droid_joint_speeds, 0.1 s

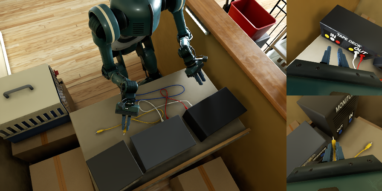R joints 6 1 6 124 -27 -88 31, 457 -368 862, 55 -51 -66, -71 -70 -5, 11. L joints 18 17 -38 122 -15 -95 50, 482 151 864, 74 19 -65, 25 -97 -1, 22. Torso joints 355. Base. Camera 745 -549 1834, -35 33 -88, 60 80 6

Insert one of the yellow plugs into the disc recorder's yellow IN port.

[-0.16, 0.00, -0.46, 0.20, 0.24, -0.05, -0.41, 1.00, 0.00, 0.00, 0.00, -0.01, 0.00, 0.01, 0.00, 0.80, 0.002, 0.000, 0.000, 0.00]
